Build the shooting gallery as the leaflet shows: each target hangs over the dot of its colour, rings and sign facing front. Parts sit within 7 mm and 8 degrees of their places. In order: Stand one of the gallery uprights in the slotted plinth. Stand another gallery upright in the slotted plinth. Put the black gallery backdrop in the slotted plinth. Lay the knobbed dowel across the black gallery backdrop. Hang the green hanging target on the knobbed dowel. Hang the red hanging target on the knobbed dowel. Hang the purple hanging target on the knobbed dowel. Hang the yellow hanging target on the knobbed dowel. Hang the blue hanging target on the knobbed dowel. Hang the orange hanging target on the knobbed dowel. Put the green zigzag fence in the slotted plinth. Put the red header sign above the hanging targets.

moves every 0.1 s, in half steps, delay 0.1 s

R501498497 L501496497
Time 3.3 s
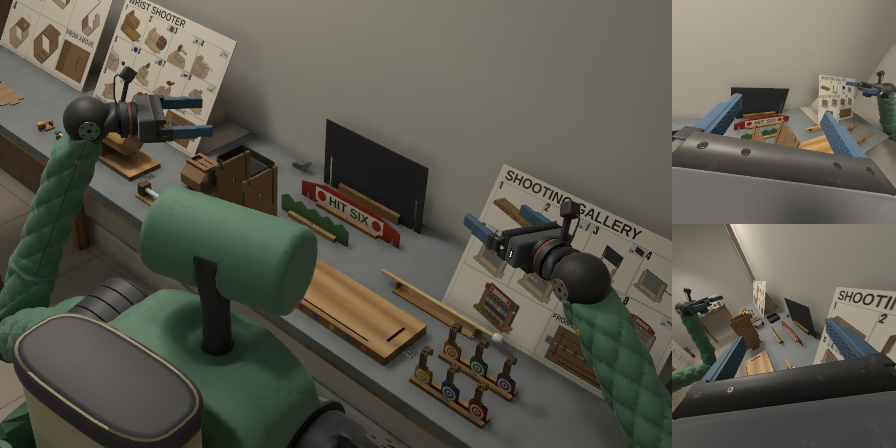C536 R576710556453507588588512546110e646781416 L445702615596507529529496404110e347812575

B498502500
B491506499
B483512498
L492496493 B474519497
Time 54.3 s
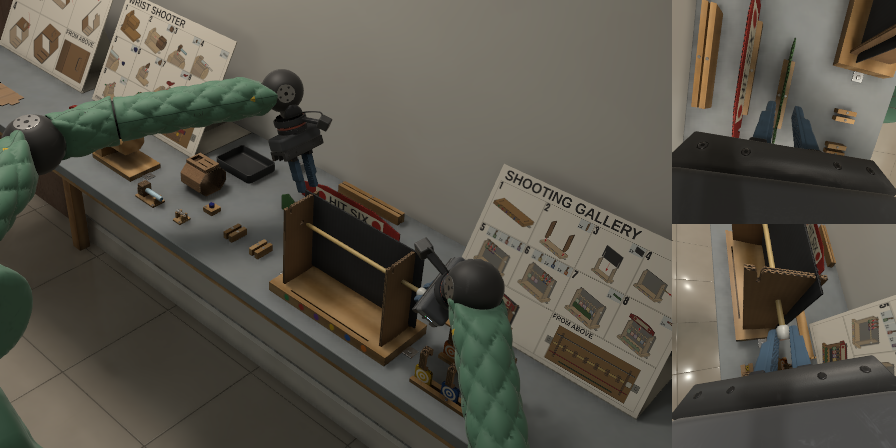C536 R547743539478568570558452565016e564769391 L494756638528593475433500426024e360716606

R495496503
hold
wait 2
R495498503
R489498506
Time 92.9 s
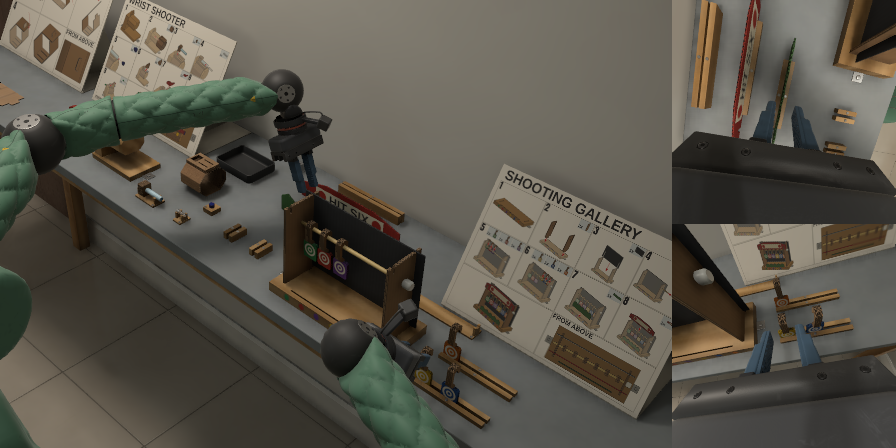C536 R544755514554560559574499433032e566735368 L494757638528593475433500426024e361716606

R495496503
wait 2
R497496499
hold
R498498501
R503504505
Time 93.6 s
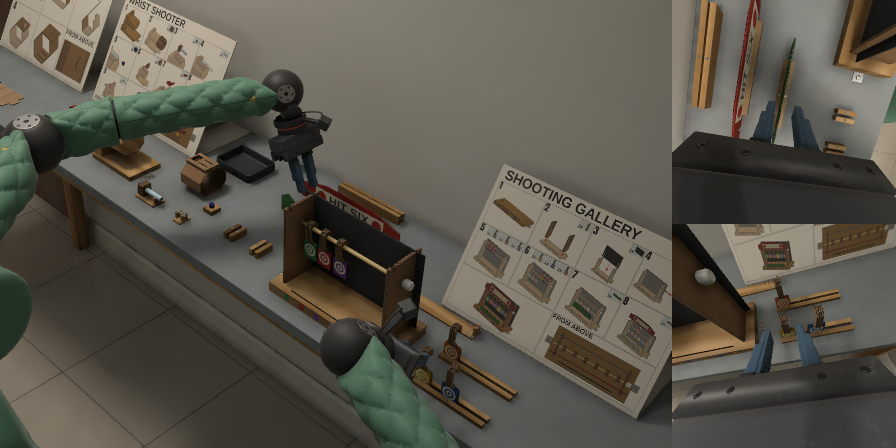C536 R543755514554560559574500433032e566735368 L494756638528593475433500426024e361716606

R508508511
R510512515
R510514515501500502500e501504520
R512514514
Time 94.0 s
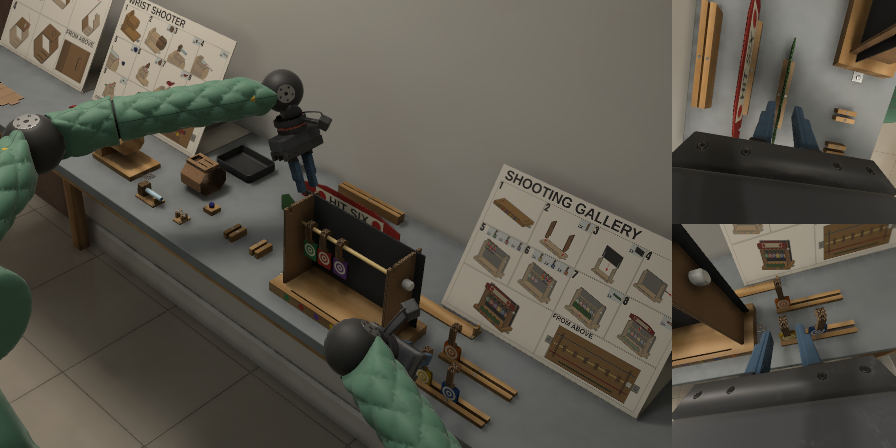C536 R545757516554560559574499433032e566737370 L494756638528593475433500426024e361716606

R512510514
R508510511
R506506508
hold
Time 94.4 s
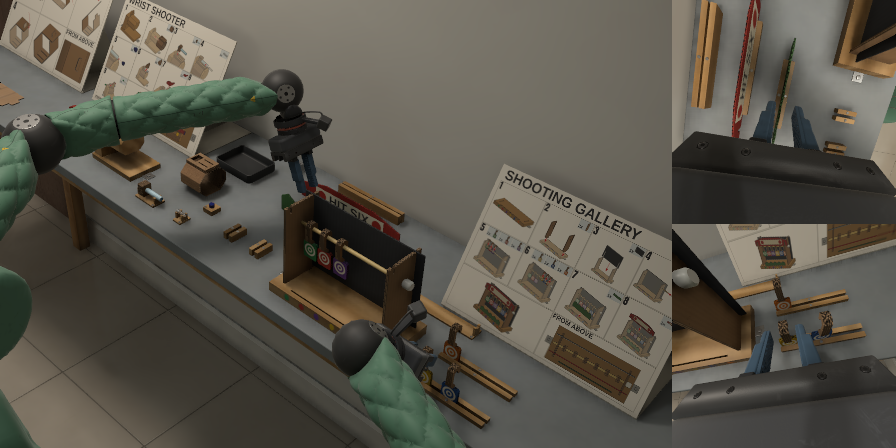C536 R548760520553560559574500433032e567737371 L494756638528593475433500426024e361716606

hold
R497496499500502500468
hold
hold
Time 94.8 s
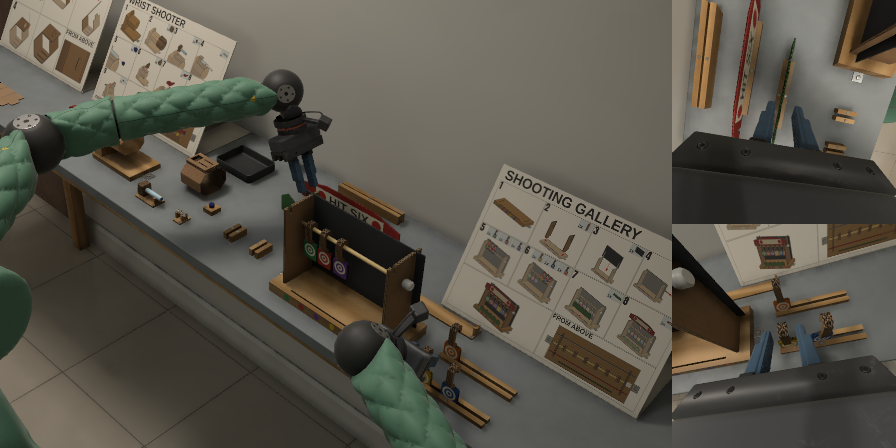C536 R549761520554560559574500432032e567737371 L494756638528593475433500426024e361716606

hold
hold
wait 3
R496486500
R496472500
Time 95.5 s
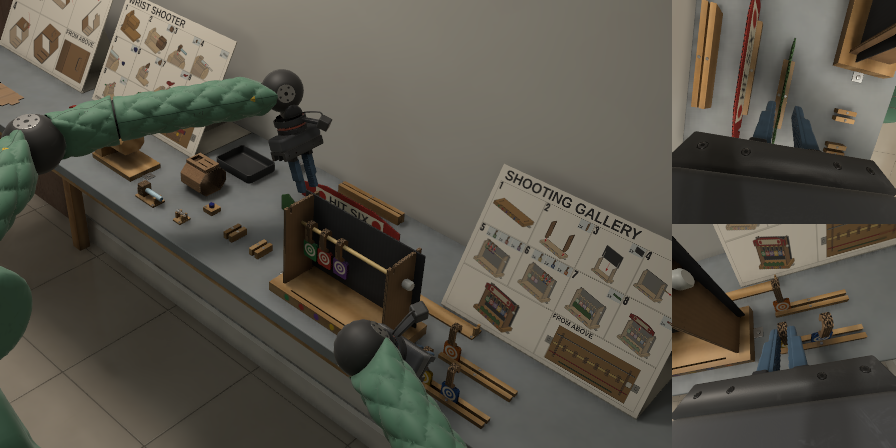C536 R549761520554560559574500432011e567738371 L494756638528593475433500426024e361716606

R497450499
R497428499
R494414501e506468520
R488408502
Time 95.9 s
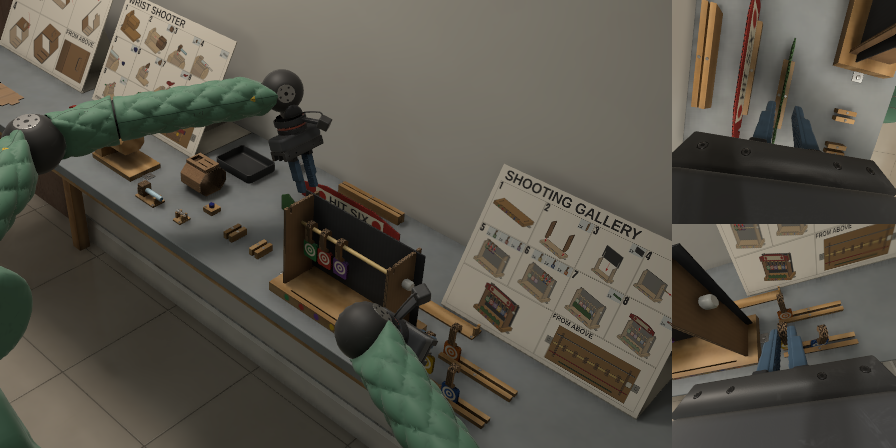C536 R548750520554560559574501432011e567735372 L494756638528593475433500426024e361716606

R467424506
R445448511
R421476521499500498500
R403490531e508490600
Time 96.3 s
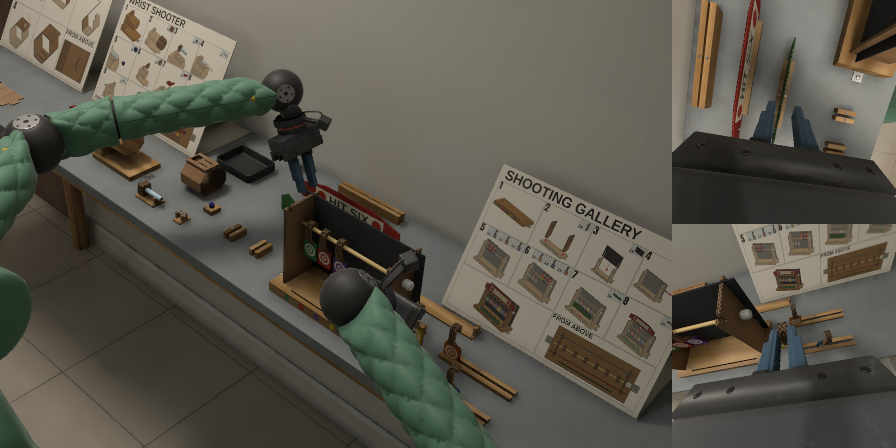C536 R540736522554560559574501432011e568728379 L494756638528593475433500426024e361716606

R402498545e507492612
R406500558500498500500e501494622
R414504573e494502634
R425502580e487498634
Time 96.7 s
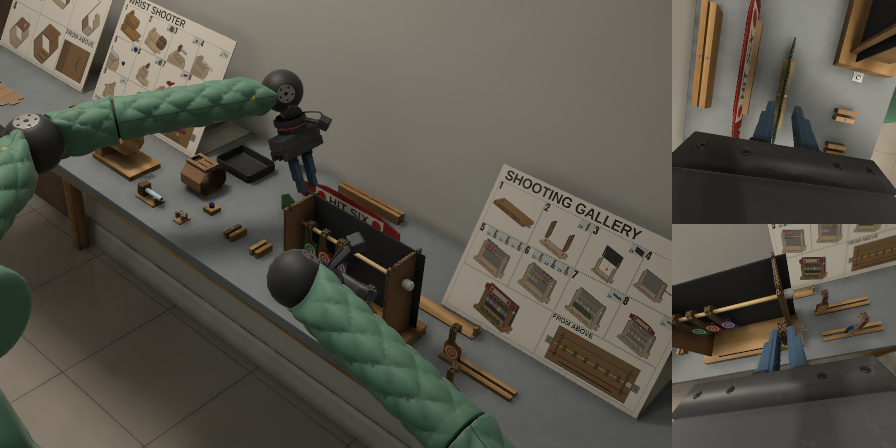C536 R520736532554560559574500433011e569726401 L494757638528593475433500426024e361716606

R442502583
R462502581
R488502572
R511500560
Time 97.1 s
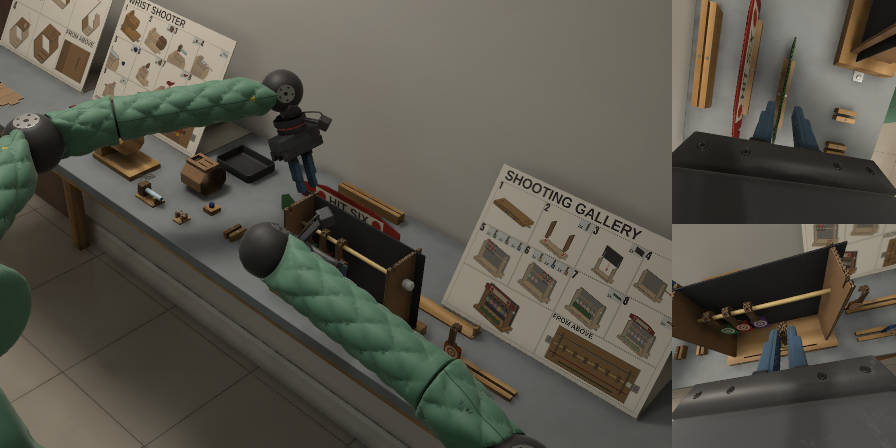C536 R510738550554561559574500433011e566725426 L494757638528593475433500426024e360715606

R521498539
R516498521
R509498509
hold
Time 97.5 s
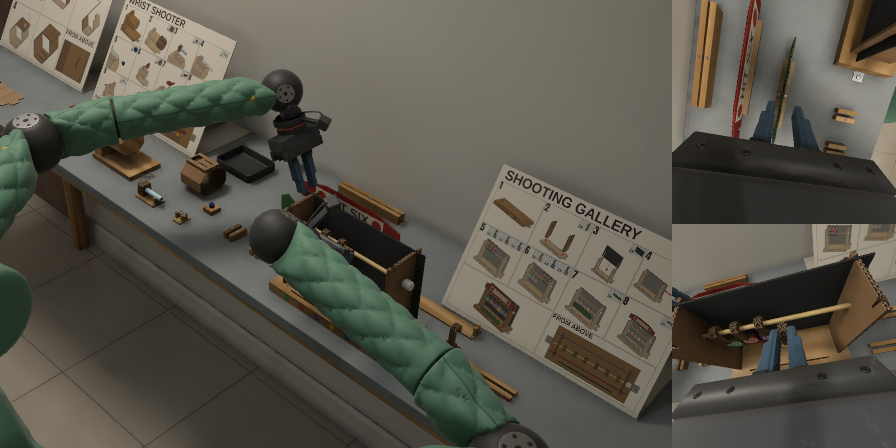C536 R514738558554560559574500433011e564726432 L494757638528593475433500426024e360715606

hold
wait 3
R500498496
hold
hold
